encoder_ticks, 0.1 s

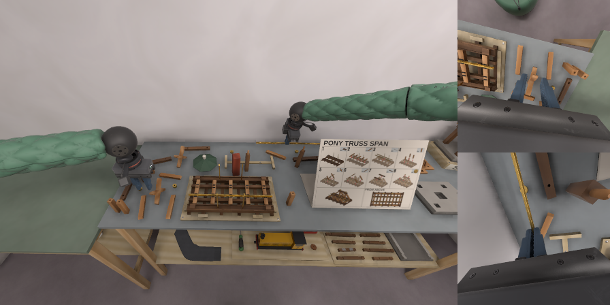R joints 98 42 -123 91 85 -54 -38, 883 -287 982, 21 0 -98, -98 0 -21, 3. L joints 82 72 -96 135 78 -82 64, 527 320 1058, 0 0 -100, 0 100 0, 28. Torso joints 830. Base. Head 1 43. Camera 146 4 1594, 73 2 -69, 3 -100 0
3164,2524,648,3081,3018,1433,1612,3,2979,2869,955,3586,2934,1117,2779,28,830,0,0,2048,2064,2537

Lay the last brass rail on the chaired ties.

3202,2528,644,3151,3023,1398,1663,0,2973,2874,950,3582,2926,1124,2771,28,830,0,0,2048,2063,2537
